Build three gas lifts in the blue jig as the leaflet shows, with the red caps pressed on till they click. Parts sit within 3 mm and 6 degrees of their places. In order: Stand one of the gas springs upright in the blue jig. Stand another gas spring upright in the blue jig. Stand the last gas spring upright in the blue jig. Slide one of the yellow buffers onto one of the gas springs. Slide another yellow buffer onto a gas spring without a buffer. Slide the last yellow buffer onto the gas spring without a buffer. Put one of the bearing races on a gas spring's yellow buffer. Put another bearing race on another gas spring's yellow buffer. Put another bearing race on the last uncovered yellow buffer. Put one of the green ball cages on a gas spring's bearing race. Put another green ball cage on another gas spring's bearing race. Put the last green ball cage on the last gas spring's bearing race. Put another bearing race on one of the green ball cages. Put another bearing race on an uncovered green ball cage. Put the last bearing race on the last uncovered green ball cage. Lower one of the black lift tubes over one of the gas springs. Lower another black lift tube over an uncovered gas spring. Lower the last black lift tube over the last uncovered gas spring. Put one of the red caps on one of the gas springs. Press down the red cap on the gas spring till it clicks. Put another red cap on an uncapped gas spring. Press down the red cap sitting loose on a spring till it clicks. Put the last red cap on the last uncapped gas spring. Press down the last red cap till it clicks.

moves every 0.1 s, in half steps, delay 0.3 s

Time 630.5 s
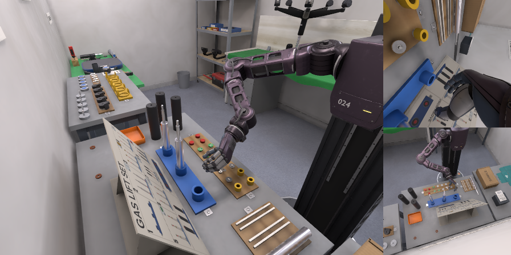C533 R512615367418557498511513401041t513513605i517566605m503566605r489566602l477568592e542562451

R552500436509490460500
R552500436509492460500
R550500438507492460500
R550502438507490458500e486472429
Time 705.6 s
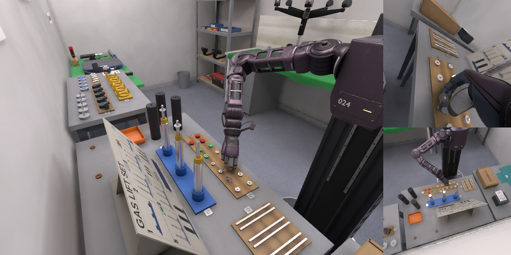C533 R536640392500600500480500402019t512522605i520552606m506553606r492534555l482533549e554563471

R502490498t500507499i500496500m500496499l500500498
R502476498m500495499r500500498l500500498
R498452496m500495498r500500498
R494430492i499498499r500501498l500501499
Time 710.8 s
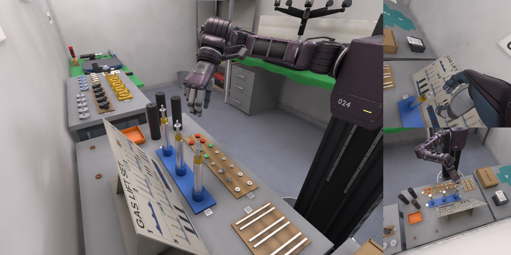C533 R505562372497600498445497416035t512516605i520563605m506562605r491534555l481534549e542537456

R526502609502516498500
R526508609500516500500
R526524605500518498500
R525540597502520498500
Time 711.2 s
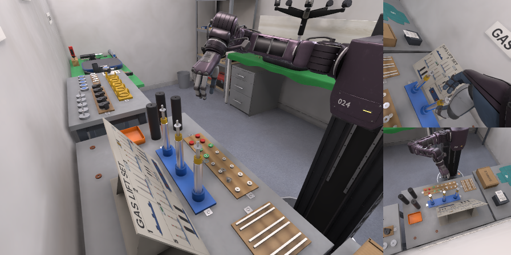C533 R511562395498600499436498423035t512516605i520563605m506562605r491534555l481534549e555539473

R521562583502520498500
R516582565502520498500
R510600544502520498500
R505608524500518500500
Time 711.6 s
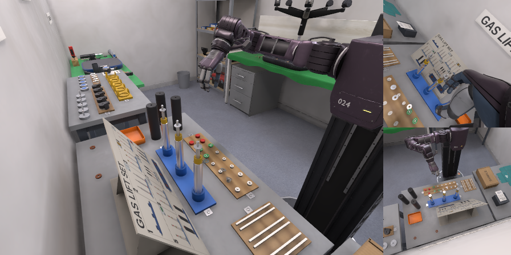C533 R516568416498600499426498432035t512516605i520563605m506562605r491534555l481534549e571544487

R504610508500518500500
R502612500500516500500
R500612498500516500500
R500614498500516498500
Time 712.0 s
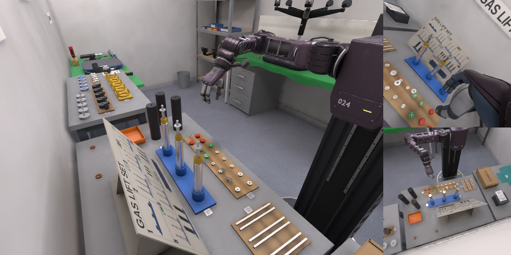C533 R517588424499600499418499443035t512516605i520563605m506562605r491534555l481534549e578545491

R500610498502516500500
R500602498502514500500
R500584498500512500500
R502560498500508500500
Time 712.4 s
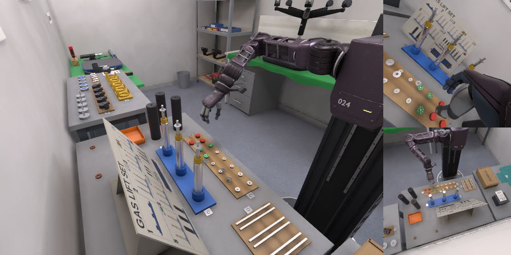C533 R518614424500600500411500454035t512516605i520563605m506563605r491534555l481534549e574547488

R502536498
hold
R500502498500502500500
hold
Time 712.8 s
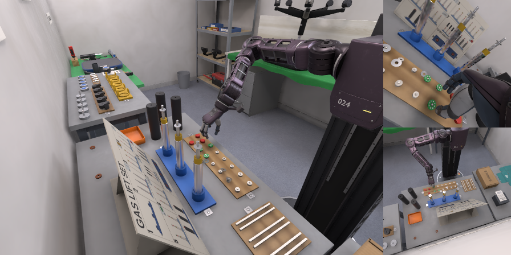C533 R518627424500600500409500459035t512516605i520563605m506563605r491534555l481534549e568551485

hold
hold
hold
hold
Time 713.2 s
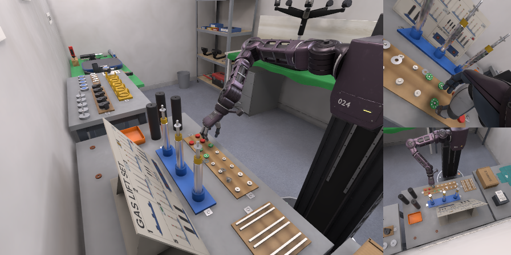C533 R518628424500600500408500460035t512516605i520563605m506562605r491534555l481534549e568551485

R498500498
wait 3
R502512500
R502528502
R504542502
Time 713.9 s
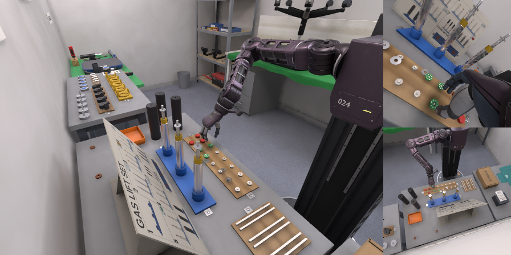C533 R517628424500600500408500460035t512516605i520563605m506563605r491534555l481534549e568551485

R504546500
R502538498
R500526498t500506500i500495500m500496501l501499501
R500514500
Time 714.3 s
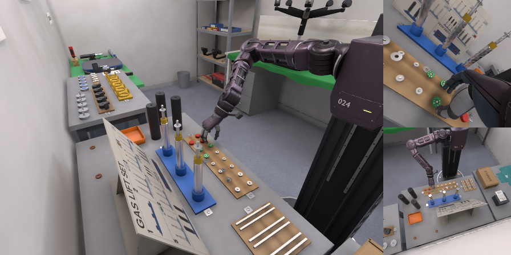C533 R518634425500600500408500460035t512516605i520563605m506563605r491534555l481534549e566553483

R500504500500500502500t500506500i500495500m500495500
R502500498t500505500i500494500m500494500
Rt500505500i500495500m500494500
Rt500505500i500494500m500495500
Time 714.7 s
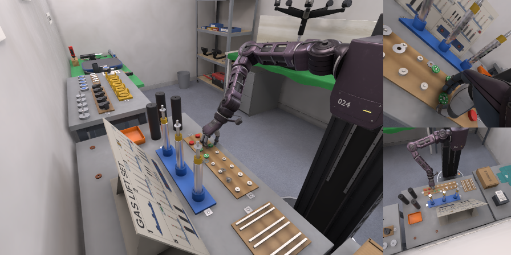C533 R517639425500600500408500460026t513520605i520559605m506559606r491533556l482533550e564555482

Rt500501500i500494500m500499500
Rt500505499i499498500m500497499
Rt501510497i499497499m499495498r500500498l500500499
Rt501509497i499499498m499496498l500500498
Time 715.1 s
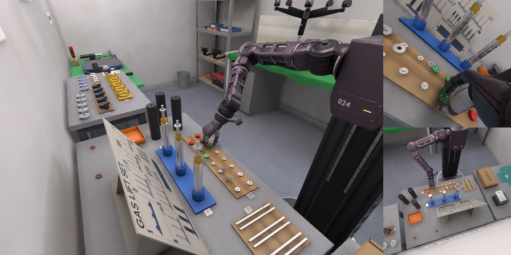C533 R518639425500600500408499460018t513523605i520554606m506555606r491533556l482533550e564555482

R500492500t501507498r500500497
R500476498i500497499l500500498
R498452498r500500498l500500498
R492430498500498500500r500501498
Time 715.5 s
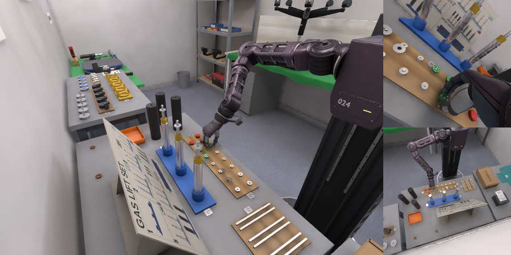C533 R518639425500600500408500460017t513524605i520554605m505554606r491533554l482533548e565554482

R484412497500494500500i499497499l500501498
R472400495502490500500r500501498
R462392495500488500500t500507498
R456392494500488500500r500501499
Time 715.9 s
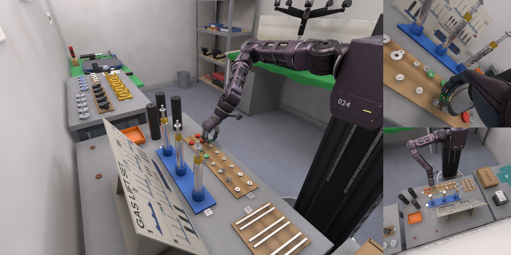C533 R516628425500600500409499459017t513524604i520553605m505554605r491534552l482533546e569550485

R450394492500486500500r500501499
R446396490500486500500
R440402488500486500500
R433408484500486500500
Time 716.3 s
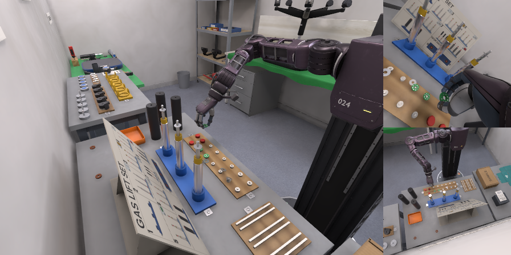C533 R508607424499600500412499452017t513524604i520553605m505554605r492535550l482534545e570547486

R423418477500484500500t500508498i500496499r500500499l501500499
R413430473500484500500
R409442471502486500500
R409454469502488500500t500508498
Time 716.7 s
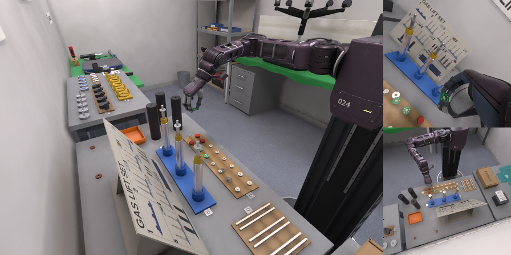C533 R493585421500600500419500442017t513524604i520553605m505554605r492535549l482534545e561546480

R421466471500490502500
R443480478500492502500
R466490489e479480465
R488496496
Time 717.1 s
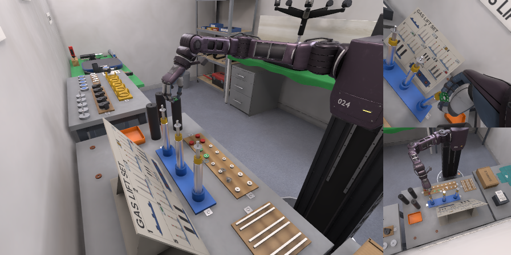C533 R475576415501600500424500435017t512524604i520553605m505554605r492535549l482534544e547545465

R500496500
hold
hold
hold
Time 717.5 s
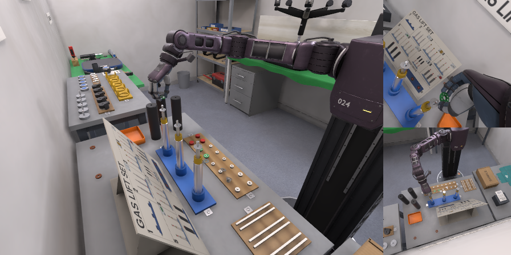C533 R470575414500600500426500433017t512524604i520553605m505554605r492535549l482534544e545542461

hold
hold
R504500500
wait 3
R502516498500500504500
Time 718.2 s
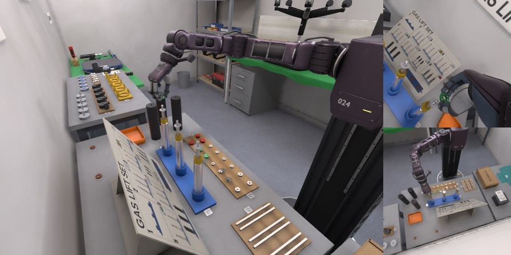C533 R471575414500600500425500433017t512524604i520553605m505554605r492535549l482534544e545542461

R500532496502500506500
R500534498
R502526498500500504500
R502520498
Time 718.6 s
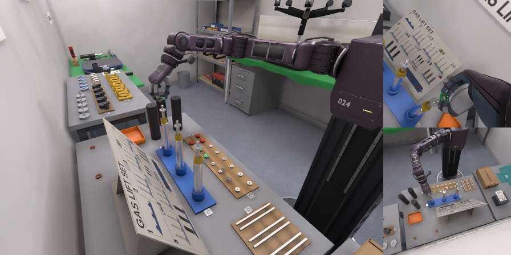C533 R470578414498600500425499433017t512524604i520553605m505554605r492535549l482534544e545543462

R504516498
R502516498
R502518498t501506499i499497499
R502514500t500502500i500499500m500499500
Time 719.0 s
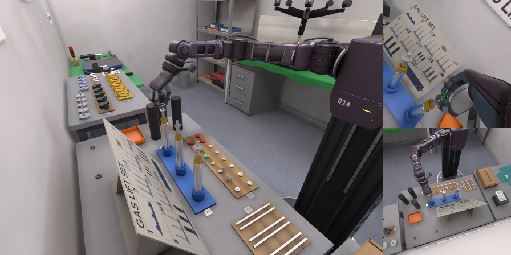C533 R470583414496600500425497433017t512524604i520553605m505554605r492535549l482534544e546545463

Rt500499500i500501500m500501500
Rt500497500i500504500m500504500
Rt500495500i500505500m500505500
Rt501493500i500508500m500507500r500500502l500500502
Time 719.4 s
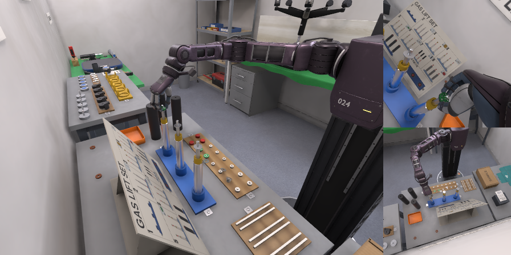C533 R470586414496600500425497433019t512523605i520553605m505555606r492535549l482534544e546546463

Rl500499503
Rt501497500r500499505
Rt500499500
R502488498r500499504l500500501
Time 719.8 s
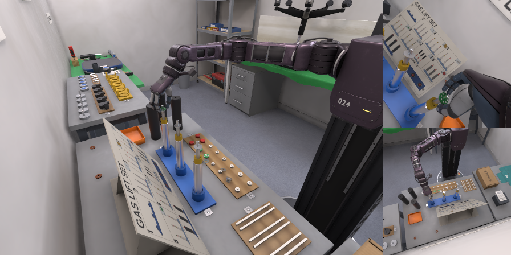C533 R470586414496600500425497433033t512516605i520562605m505562606r492535551l482534546e546546463

R502466498r500500502l500500501
R514442498l500500501
R536422501500504500500r500500501l500500501
R558436506500510498500l500500501
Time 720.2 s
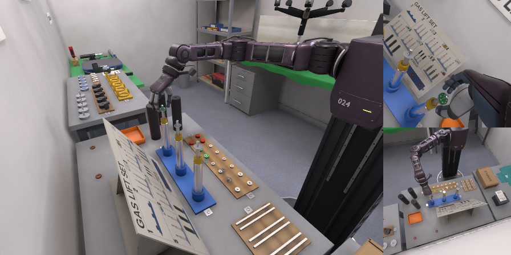C533 R470581414496600500425497433034t513516605i520562605m505563606r492534555l482533548e546546463

R576472507500514498500l500500501
R576522507500516498500l500500501
R564564506500514498500
R550592504500514496500l501500501
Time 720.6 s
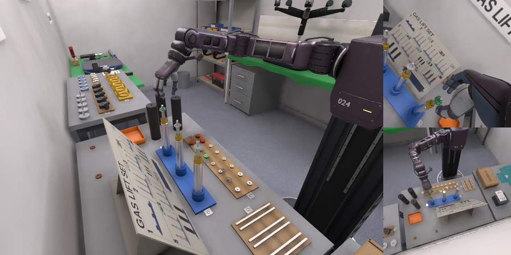C533 R482572415497600500421498439034t513516605i520562605m505563606r492534556l482533549e551543469

R544604502500512496500
R542606501498512498500
R542606503498512500500
R540606503500512498500
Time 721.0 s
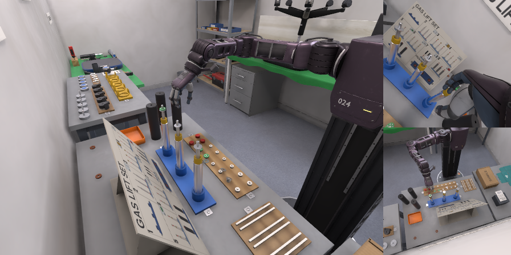C533 R491588416498600501416499446034t513516605i520562605m505563606r492534556l482533550e558546477

R540606501500512498500
R538600501500510498500
R536594501500510500500e498516498
R530578501500508500500e494512494
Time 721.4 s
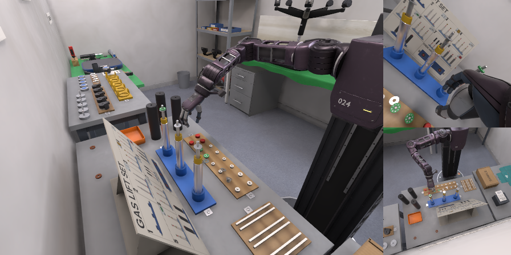C533 R499610417499600500411499454034t513516605i520562605m505563606r492534556l482533550e561550479

R522556501500506500500
R514532500500504498500
R506514500
hold
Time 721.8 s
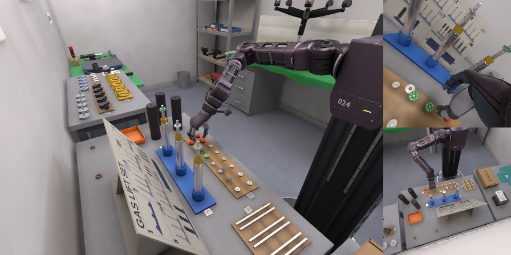C533 R505626418500600500409500459034t513516605i520562605m505563606r492534556l482533550e560553478

hold
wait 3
R500498498
hold
hold
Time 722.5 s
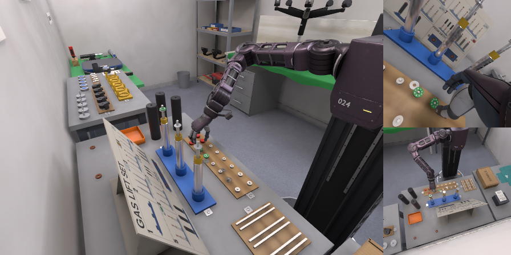C533 R505628418500600500409500460034t513516605i520562605m505563606r492534556l482533550e560554478

R500500498
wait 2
R502514500
R502530500500502502500
R502542500
R500546500
R500538500
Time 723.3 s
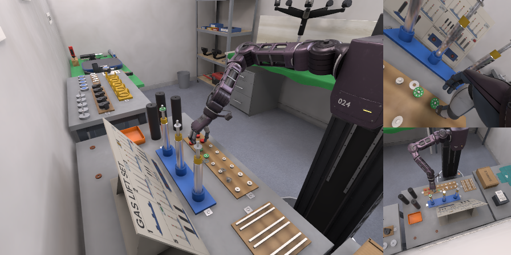C533 R505632418500600500408500460034t513516605i520562605m505563606r492534556l482533550e559555477

R502526500t500505500i499495500m500495500
R502512500
R502506500t500505500i500495500m500494500
Rt500505500i500495500m501494500
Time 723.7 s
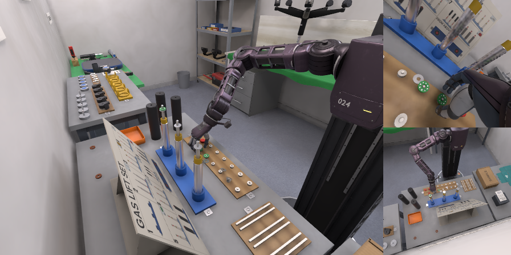C533 R505639418500600500408500460033t513517605i520562605m505562606r492534556l482533550e558558475

Rt500505500i500495500m501494500
Rt500505500i500495500m500494500
Rt500499500i500495500m500499500
Rt500504499i500499500m500498499
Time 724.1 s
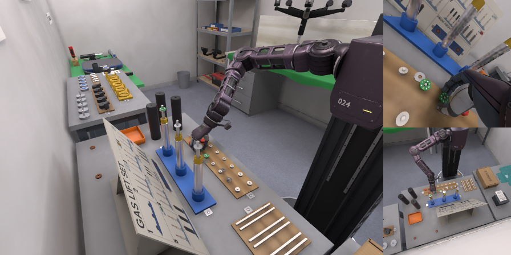C533 R505640418500600500408500460019t513523605i520554605m506554606r492534556l482533550e558559475

Rt501509498i499498499m500496498r500500498l500500499
Rt501511497l500500498
R500490498i499497499m499495498r500500497
R502476498i500496499l500500498
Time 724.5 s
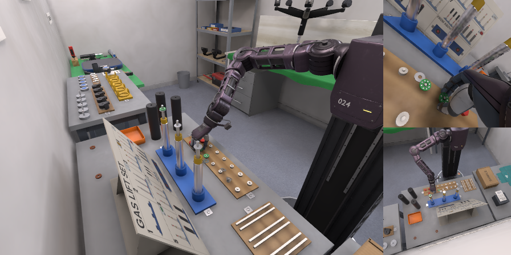C533 R505640418500600500408500460018t513523605i520553606m506554606r492534555l482533550e558559475

R500458496500498500500t500508498m500494498r500500498l500500498
R498438494500496500500r500500498
R492420486500492500500
R489406476500488500500r500500498l500501498
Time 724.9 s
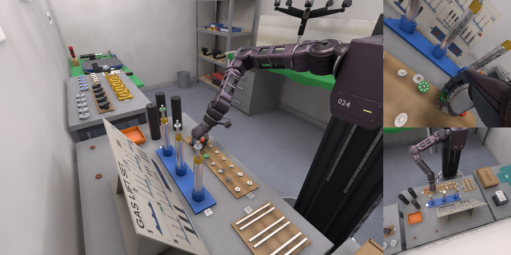C533 R505635418500600500408500460017t513524604i520553605m505554606r492534553l482533547e558557476

R485400467500482500500
R481398463500480500500
R479398461500478500500r500501498l500501499
R477398461500478500500
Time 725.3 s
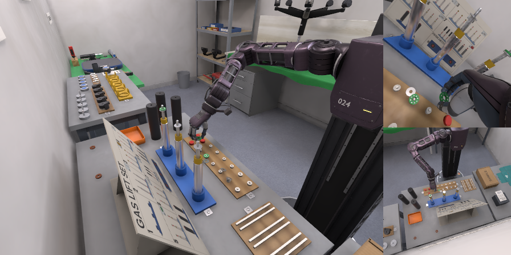C533 R503617414499600500412499453017t513524604i520553605m506554606r492534550l482534545e559552478

R477400459500478500500e475476479
R477400457500478500500e469474471
R476404453500478500500e467474461
R472412447500476500500e460472451
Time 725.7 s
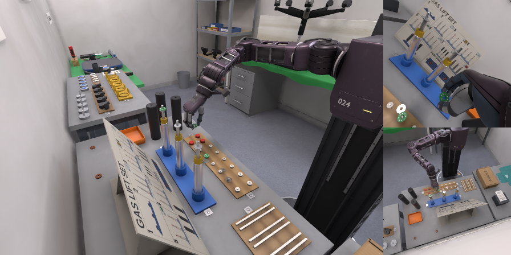C533 R498594405500600500421499438017t513524604i520553605m506554606r492535549l482535544e556548475

R466424439500476500500e454476440
R462442433500476500500
R466464437500480500500
R474484451500486500500
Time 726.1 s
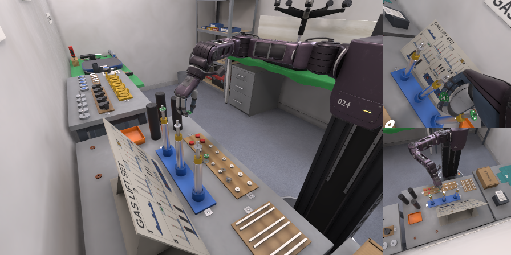C533 R491577394500600500433500426017t513524604i520553605m506554606r492535549l482535544e548542466

R485496471
R494500488500498502500
hold
hold
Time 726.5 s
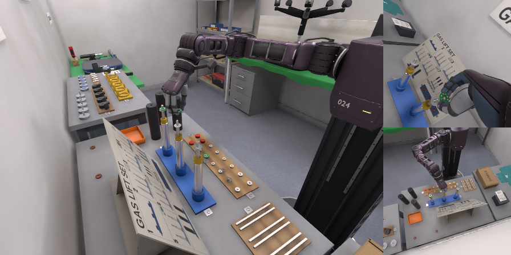C533 R486574386501600500439500420017t513524604i520553605m506554606r492535549l482535544e542541455

hold
hold
R504500500
hold
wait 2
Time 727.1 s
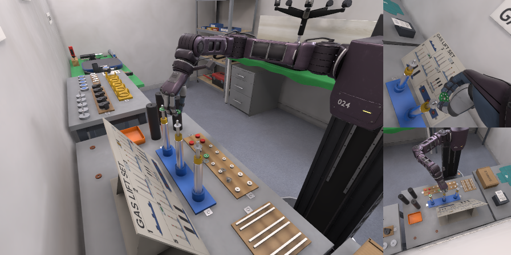C533 R486575385500600500440500420017t513524604i520553605m506554606r492535549l482535544e542541455

R502516498500500502500
R502532498498500506500
R502536500
R502526500
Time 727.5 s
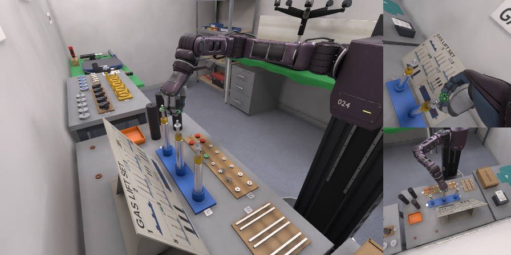C533 R486576386499600500439499420017t513524604i520553605m506554606r492535549l482535544e542541455

R502520498
R502518498
R502518500
R502518500t500506499i499497499m500496498r500501500
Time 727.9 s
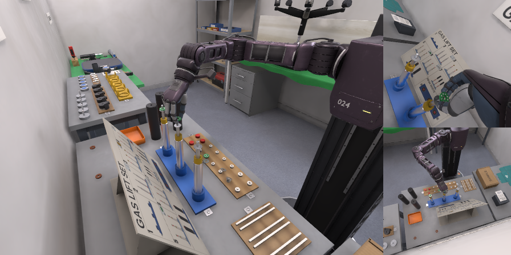C533 R486583386497600499439497420017t513524604i520553605m506554606r492535549l482535544e542544457

R502512500t500502500i500499500m500499500
R502506498t500499500i500501500m500501500r500499500
Rt500497500i500504500m500504500r500499500
Rt500495500i500505500m500505500
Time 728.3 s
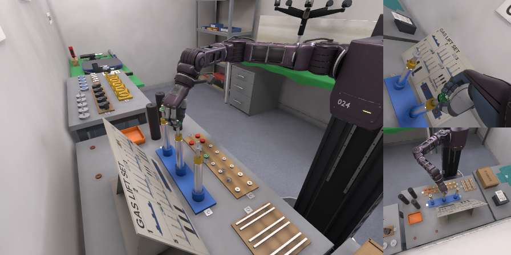C533 R486586386497600499440497420018t513523605i520553605m506554606r492535549l482535544e542546457

Rt500492500i500509500m500509500r500500503l500500501
Rt500495500i500507500m500506500l500498504
Ri500504500l500499503
Rr500500502l500500503
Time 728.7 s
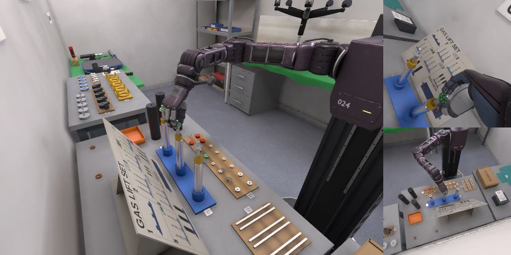C533 R486586386497600499439497420031t513517605i520560605m506561606r492534550l482535545e542546457

R504486500l500500501
R504466500r500500502l500500501
R514446508500504502500r500500503l501499502
R533436525500510500500
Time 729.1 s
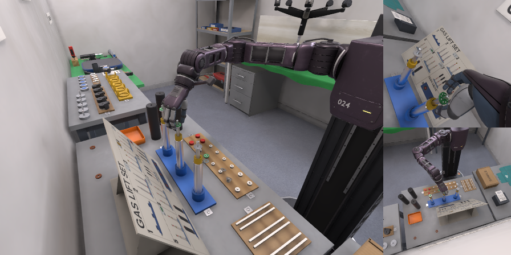C533 R486585386497600499440497420035t512515605i520563605m506563606r492534552l482534548e542545457

R557446544500516500500
R578468561500520498500e551488574
R580504563500522498500e557496574
R570544556500526498500
